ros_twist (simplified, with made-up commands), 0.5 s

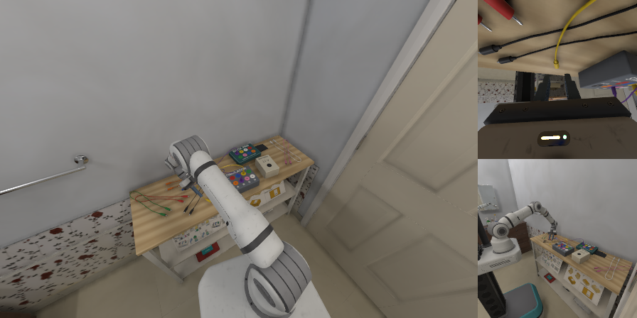R 550 153 59, -53 -47 -70, 66 -75 0, 28. Base. Head -18 43. Camera 3 124 793, 69 -23 -68, -31 -95 0

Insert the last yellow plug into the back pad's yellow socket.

twist: {linear: {x: -0.042, y: -0.037, z: -0.083}, angular: {x: 0.02, y: 0.00, z: 0.00}}
gripper: {position: 0.028}
cmd_vel: {linear: {x: 0.000, y: 0.000}, angular: {z: 0.000}}
head: {pan: 0.00, tilt: 0.00}
